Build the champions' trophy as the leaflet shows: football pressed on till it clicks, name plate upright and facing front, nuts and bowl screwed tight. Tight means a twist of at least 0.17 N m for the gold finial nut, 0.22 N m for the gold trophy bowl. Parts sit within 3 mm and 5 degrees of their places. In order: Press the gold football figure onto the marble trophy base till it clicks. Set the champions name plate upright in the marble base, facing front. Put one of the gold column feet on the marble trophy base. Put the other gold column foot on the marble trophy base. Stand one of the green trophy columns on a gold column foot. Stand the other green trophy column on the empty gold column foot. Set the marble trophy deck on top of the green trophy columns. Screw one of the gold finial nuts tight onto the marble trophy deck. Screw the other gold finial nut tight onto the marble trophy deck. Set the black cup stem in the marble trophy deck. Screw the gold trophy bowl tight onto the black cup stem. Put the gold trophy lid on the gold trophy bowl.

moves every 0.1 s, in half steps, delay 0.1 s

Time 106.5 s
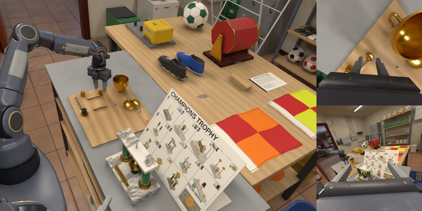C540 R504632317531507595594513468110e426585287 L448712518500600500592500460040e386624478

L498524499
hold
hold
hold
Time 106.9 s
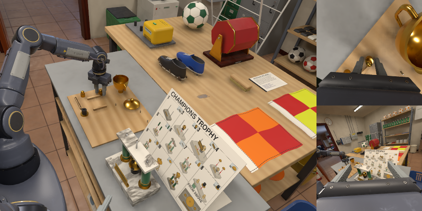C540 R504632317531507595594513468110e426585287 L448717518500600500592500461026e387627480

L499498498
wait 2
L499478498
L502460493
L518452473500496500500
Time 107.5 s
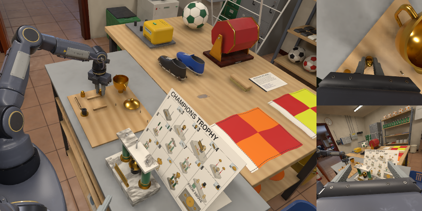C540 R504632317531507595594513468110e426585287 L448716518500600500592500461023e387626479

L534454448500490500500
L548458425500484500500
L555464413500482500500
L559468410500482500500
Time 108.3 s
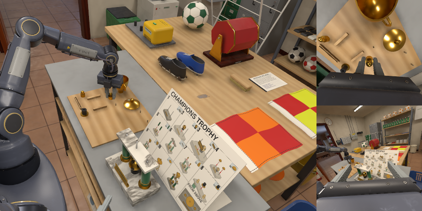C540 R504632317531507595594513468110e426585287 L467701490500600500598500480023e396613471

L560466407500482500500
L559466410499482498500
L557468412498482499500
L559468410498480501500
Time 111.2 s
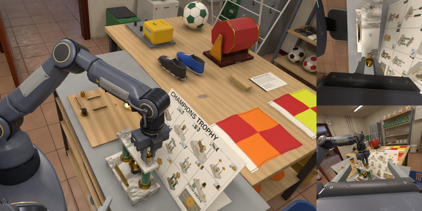C540 R504632317531507595594513468110e425585287 L512671382500600500585500553023e446607424

L495498503
hold
hold
L499506502
L499514502
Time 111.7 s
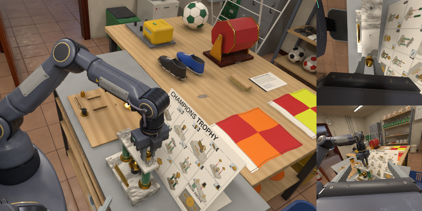C540 R504632317531507595594513468110e425585287 L511671382500600500585500553023e446607425

L497518503
L496516501
L496514501
L496512501
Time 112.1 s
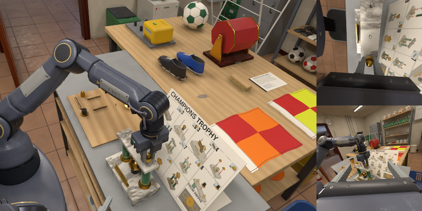C540 R504632317531507595594513468110e425585287 L512675383500600500585500553023e446608425

L498508501
hold
L496502499
hold
L496502499500508500500
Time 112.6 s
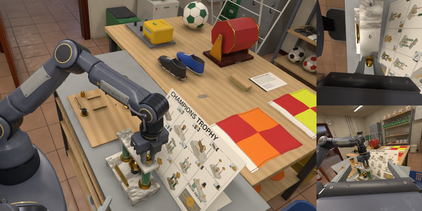C540 R504632317531507595594513468110e425585287 L512676383500600500585500553022e447608425

L496500499500548500500
L496500499500594500500
L496500499500620500500
L496500499500624500500
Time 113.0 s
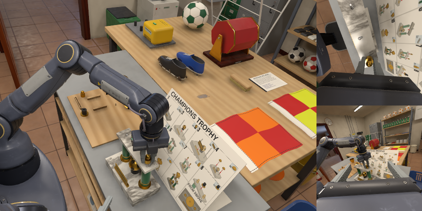C540 R504632317531507595594513468110e425585287 L512676383500600500599500511022e447610427

L495500497500624500500
L495500497500626500500
L493500498498626501500
L494500500498624501500
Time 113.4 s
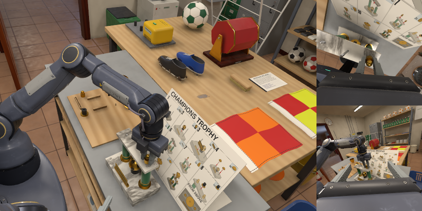C540 R504632317531507595594513468110e425585287 L512676382500600500571500430022e449614430

L496500499500622500500
L496500499500622500500
L496500499498626501500e514530515
L496500499498618501500
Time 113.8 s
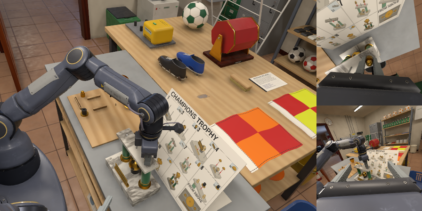C540 R504632317531507595594513468110e425585287 L511676383500600500491500400022e451618433

L496500499500590500500
L496500499500560500500
L496500499500544500500
L496500499500542500500
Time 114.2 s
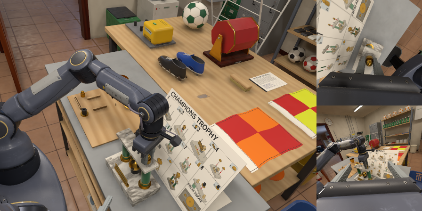C540 R504632317531507595594513468110e425585287 L511676383500600500437500422022e453622435

L496500499500542500500
L496500499500546500500
L496500499501574502500
L496500499501606502500
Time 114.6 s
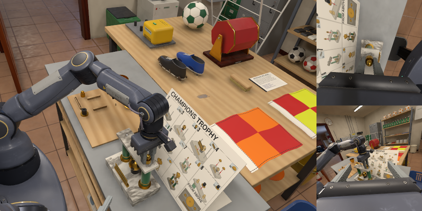C540 R504632317531507595594513468110e425585287 L512676383500600500415500447022e454624436

L496500499500620500500
L494500500498618501500e512526507
L494500500500590500500
L493500498500560500500
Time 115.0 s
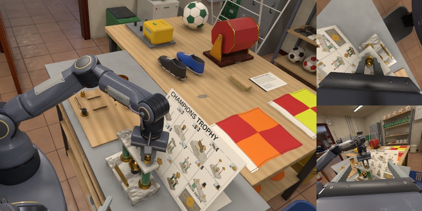C540 R504632317531507595594513468110e425585287 L512676383500600500403500526022e455628437

L493500498501546502500
L494500500501542502500
L494500500501542502500
L494500500501546502500
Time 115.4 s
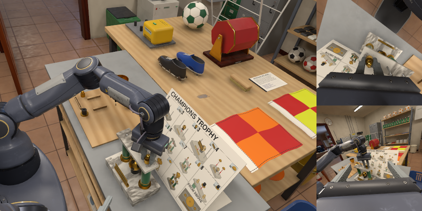C540 R504632317531507595594513468110e425585287 L512676383500600500417500556022e456629437

L494500500501574502500
L494500500501598502500
L494500500501588502500
L494500500501560502500
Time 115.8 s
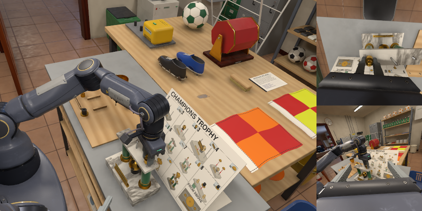C540 R504632317531507595594513468110e425585287 L512676383500600500459500591022e457631437

L494500500501544502500e506514498
L494500500501540502500
L494500500501542502500
L494500500501548502511
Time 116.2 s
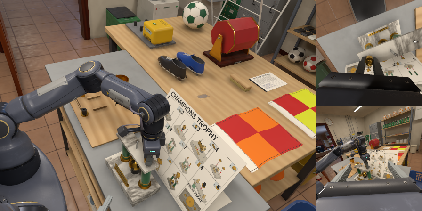C540 R504632317531507595594513468110e425585287 L512676383500600500491500600021e458633437

L494500500501574502500
L494500500501596502500
L494500502500568500500
L497500503500528500500
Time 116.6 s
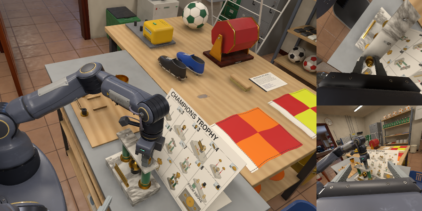C540 R504632317531507595594513468110e425585287 L511676382500600500544500590032e458635437

L498498501
hold
hold
hold
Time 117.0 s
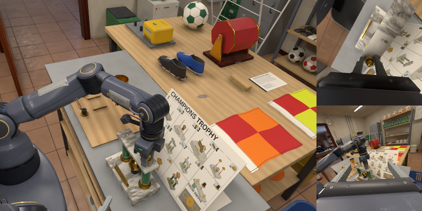C540 R504632317531507595594513468110e425585287 L512677382500600500548500588032e459635437

L499498502500450500500
L499498502500402500500
L498496501500378500500e488466495
L498496501500376500500
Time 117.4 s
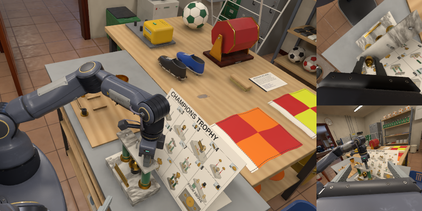C540 R504632317531507595594513468110e425585287 L512677383499600500507500600033e458634437

L498496501500374500500
L497500503500374500500
L497500503500376500500
L496498501500376500500
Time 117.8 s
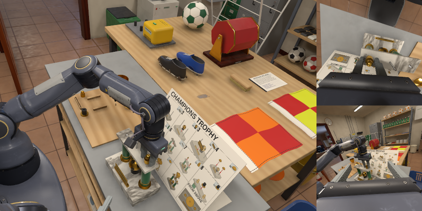C540 R504632317531507595594513468110e425585287 L512676383499600500426499567033e456628436

L498498501500378500500
L498498501502376499500
L496498501499378498500
L496498501499378498500
